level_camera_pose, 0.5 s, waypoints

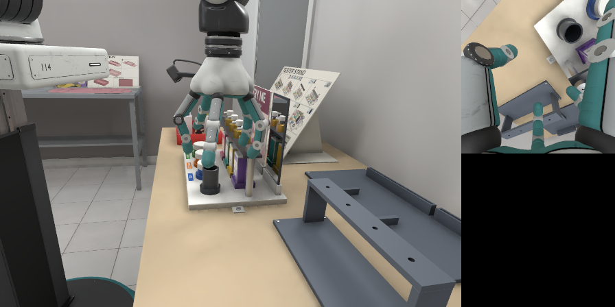R -11 151 474, 0 100 0, 98 0 19, 99, tips 0 -58 147, 109 -35 133, 33 47 147, -34 47 147, -113 -37 129. Base. Camera 299, 1 33 94, 100 -3 0
R497538368500600500598500519099t500500500i500500500m500500500r500500500l500500500 B500500500

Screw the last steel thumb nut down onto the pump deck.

R501538372500600500596500528068t500517500i503499496m490486500r510486500
